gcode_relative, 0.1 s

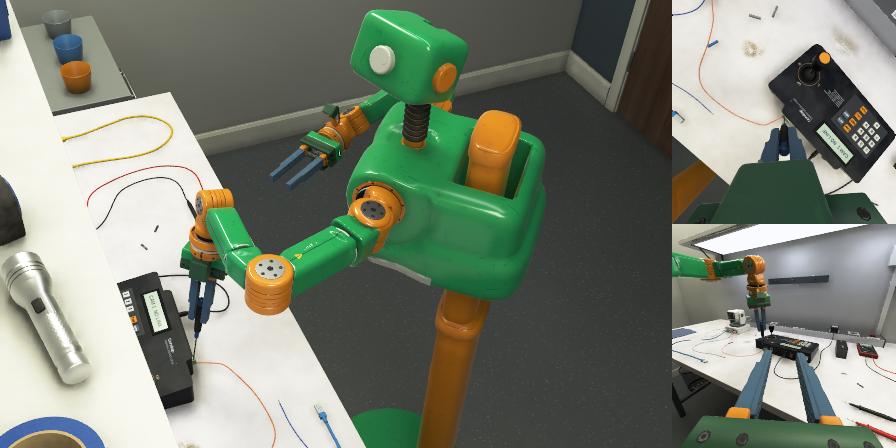R 316 -40 187, 32 94 -10, 94 -33 -9, 35. L 333 306 135, 7 24 -97, 99 7 9, 12. Camera -226 1249 1353, 23 -70 -68, -94 -35 4

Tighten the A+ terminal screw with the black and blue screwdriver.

T1 G91 G1 X-0.2 Y-0.3 Z0.1
T2 G91 G1 X-1.2 Y-0.4 Z0.1 A-0.9 B-2.4 C10.5 S0.0
